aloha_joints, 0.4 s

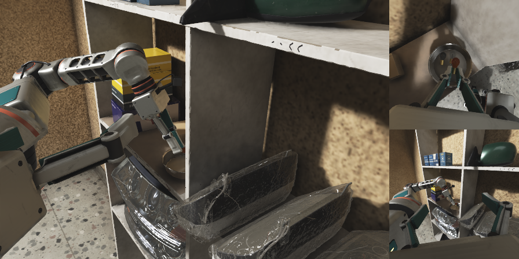R joints 80 14 -36 132 -125 70 -4, 341 107 368, 5 100 -7, 97 -4 22, 144. L joints 89 119 -63 130 -107 92 -15, 361 571 88, 46 -1 -89, -2 -100 0, 14. Torso joints 241. Camera 536 -194 539, -14 88 -45, 99 17 2
[1.552, 2.080, -1.104, 2.268, -1.865, 1.612, -0.264, 0.10, 1.405, 0.237, -0.627, 2.296, -2.178, 1.217, -0.072, 1.00, 0.241]

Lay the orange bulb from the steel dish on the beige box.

[1.545, 2.091, -1.102, 2.249, -1.895, 1.620, -0.217, 0.08, 1.404, 0.237, -0.627, 2.297, -2.178, 1.217, -0.072, 1.00, 0.241]
